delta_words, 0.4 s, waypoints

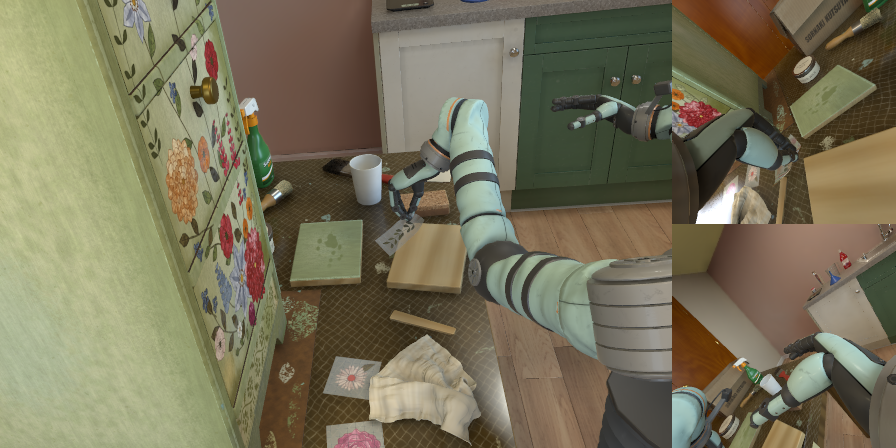R 353 483 987, -100 8 3, 4 2 100, 81, tips 13 -10 103, 18 89 104, 3 90 105. L 58 619 923, -4 100 -2, 99 4 13, 0, tips 13 -33 105, 16 -42 105, 4 -38 105. Camera 1517, -7 56 83, 99 12 0

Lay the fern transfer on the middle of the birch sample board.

R right 0 L right 30 down 17 away 46 tipaway 1 cw 16 tipright 1t500485494i500510495m500505497
